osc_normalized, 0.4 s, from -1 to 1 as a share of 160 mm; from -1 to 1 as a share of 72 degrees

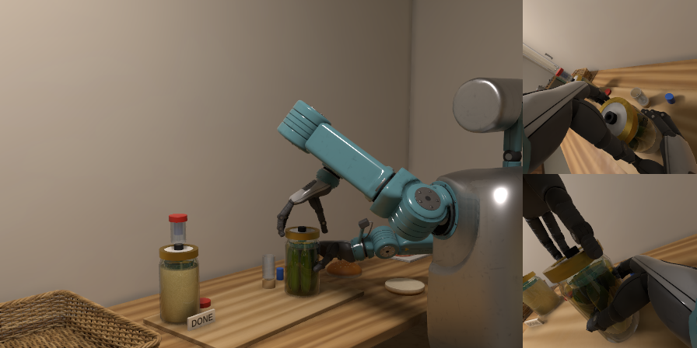R 479 318 89, -25 91 -34, 96 26 0, 87, tips 15 -6 124, 21 96 125, 4 96 125. L 476 325 182, -1 1 -100, -13 -99 -1, 96, tips 15 12 123, 21 -105 124, 4 -106 125. Base. Camera -959 930 529, 94 -32 -13, -32 -95 -1

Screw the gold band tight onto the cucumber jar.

[0.000, 0.000, 0.000, 0.000, 0.000, 0.000, -0.50, 0.000, 0.000, 0.000, 0.000, 0.000, 0.000, 0.000, 0.000, 0.000, -0.003, 0.001, 0.000, 0.001, 0.001, -0.021, -0.76, 0.000, -0.072, 0.009, 0.000, 0.040, 0.008, 0.000, 0.054, 0.000, 0.000, 0.000, 0.000]
